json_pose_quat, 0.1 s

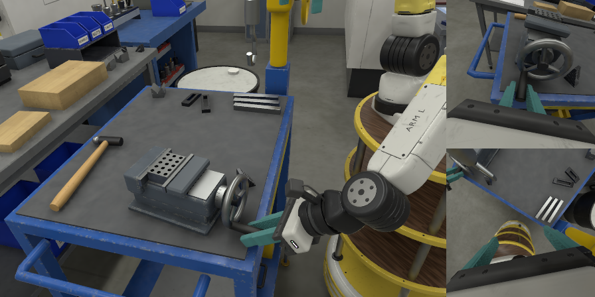R 458 -230 1285, 0 0 -100, 0 -100 0, 110. L 791 62 942, 43 -63 -64, -82 -57 1, 26. Camera 1033 440 1475, -37 -73 -58, -87 49 -6
{"right": {"position": [0.458, -0.230, 1.285], "rotation": [0.000, -1.000, 0.000, 0.001], "gripper": 0.110}, "left": {"position": [0.791, 0.062, 0.942], "rotation": [0.199, 0.803, -0.419, 0.374], "gripper": 0.026}}

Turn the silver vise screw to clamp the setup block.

{"right": {"position": [0.459, -0.230, 1.285]}, "left": {"position": [0.798, 0.068, 0.946], "rotation": [0.196, 0.804, -0.418, 0.374], "gripper": 0.019}}
